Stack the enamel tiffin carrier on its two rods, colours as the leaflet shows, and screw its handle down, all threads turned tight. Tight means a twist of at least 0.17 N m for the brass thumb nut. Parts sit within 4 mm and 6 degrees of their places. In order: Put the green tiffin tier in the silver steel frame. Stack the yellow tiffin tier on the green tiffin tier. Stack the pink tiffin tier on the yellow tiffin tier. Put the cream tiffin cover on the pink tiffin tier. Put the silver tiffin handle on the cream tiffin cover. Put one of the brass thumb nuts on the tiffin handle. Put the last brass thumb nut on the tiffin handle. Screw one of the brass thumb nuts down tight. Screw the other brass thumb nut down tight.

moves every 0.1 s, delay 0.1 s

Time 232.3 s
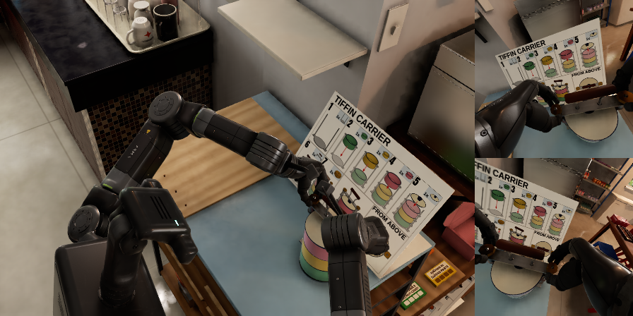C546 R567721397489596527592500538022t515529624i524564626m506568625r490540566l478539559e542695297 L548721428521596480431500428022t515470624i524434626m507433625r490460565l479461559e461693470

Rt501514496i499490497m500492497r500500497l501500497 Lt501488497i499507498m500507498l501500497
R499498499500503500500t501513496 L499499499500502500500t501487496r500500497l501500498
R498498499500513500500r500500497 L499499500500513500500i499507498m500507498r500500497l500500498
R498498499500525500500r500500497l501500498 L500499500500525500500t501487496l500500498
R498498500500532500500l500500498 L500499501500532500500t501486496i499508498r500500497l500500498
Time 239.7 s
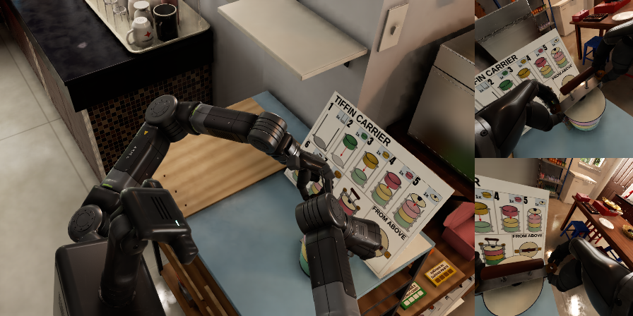C546 R567721396502596529600500492017t511530623i524562625m506563624r490542556l478541551e539688306 L548721428509596473404501471017t519467624i523435625m505436625r490458556l478458551e457701475

hold
Rt513520493m500492497r500501499 Lt490480492
hold
hold
Rt514521493 L499498500
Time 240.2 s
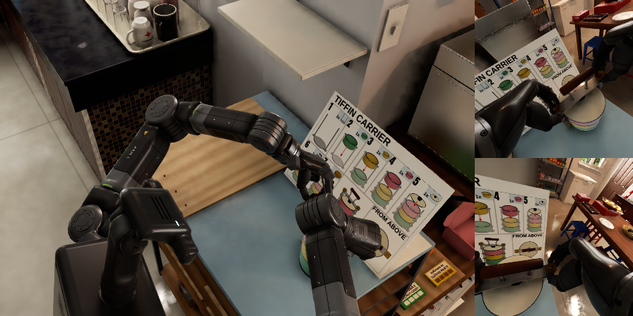C546 R567721396502596529600500492018t512530624i524562625m506563624r490543556l478541551e539688305 L548721428509596473404501471017t517467624i523435625m505435625r490457556l478458551e457701475

hold
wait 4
Rt507511497i499494498m500497498 Lt495490497i500504499m501506498
Rt499500500i500499500m500500501 Lt501500500i500500501m500501500
Rt500499500i500501500m500501500 Lt500501500i500499500m500499500
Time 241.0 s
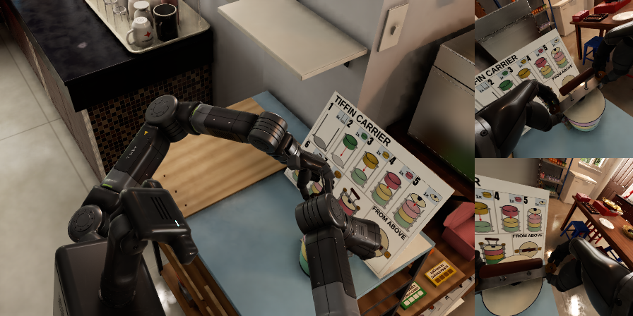C546 R567721396502596529600500492019t512529624i524563625m506563624r490543556l478541551e539688305 L549721428509596473404501471019t517468624i523435625m506434625r490457556l478458551e457701475

Rt501499500i500502500m500502500 Lt499501500i500498500m500498500
Rt502499500i500503500m500503500 Lt499502500i500498500m500498500
Rt502498500i500503500m500503500 Lt499502500i500497500m500497500
R499499500t503494500i500507500m500505500r500499504l500500502 Lt498509500i500494500m500495500r500502504l500501503
